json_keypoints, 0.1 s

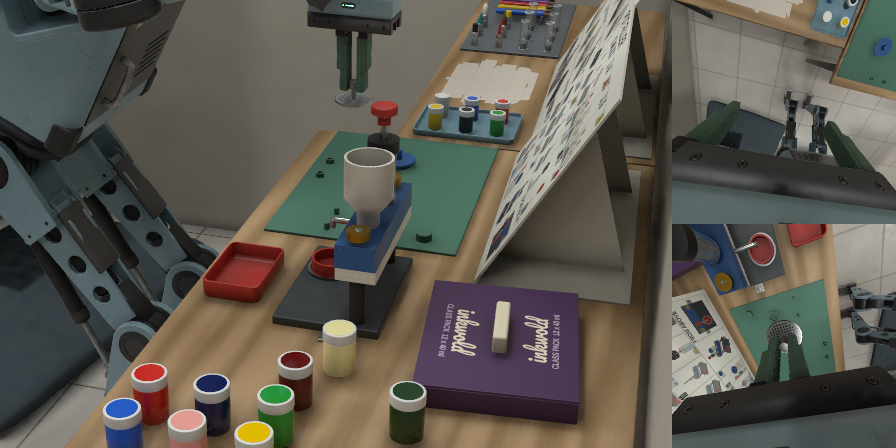R 508 -305 219, 0 1 -100, -100 7 0, 11. L 353 238 357, 0 0 -100, 0 -100 0, 110. Camera 849 -1649 703, -23 86 -45, 96 26 1
{"right": {"points": [508.1, -306.4, 338.8, 524.0, -306.3, 218.8, 492.6, -303.9, 218.8]}, "left": {"points": [352.9, 238.0, 476.6, 353.0, 172.9, 356.6, 352.9, 302.9, 356.6]}}

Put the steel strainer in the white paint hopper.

{"right": {"points": [523.9, -348.8, 370.0, 538.1, -349.6, 250.0, 510.4, -347.4, 250.0]}, "left": {"points": [353.0, 237.9, 476.7, 353.2, 172.8, 356.7, 352.8, 302.8, 356.7]}}
